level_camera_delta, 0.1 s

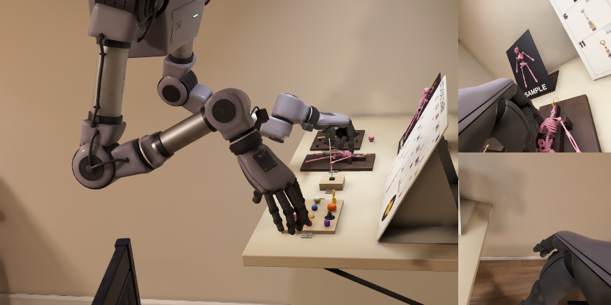R 37 563 1309, -2 97 24, 68 19 -70, 96, tips 15 -12 123, 26 105 124, 5 106 125, -16 106 122, -40 102 103. L 270 685 1982, 35 93 8, -90 36 -24, 0, tips 21 -45 80, 21 -49 125, 5 -43 75, -11 -40 66, -27 -38 59. Base. Camera 724, -3 32 95, 99 11 0

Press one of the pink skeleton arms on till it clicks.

R499499499500500500500t500500500i500500500r500500500 L500499501500500501500i500502499m500500500r500500500l500500500 B500500500
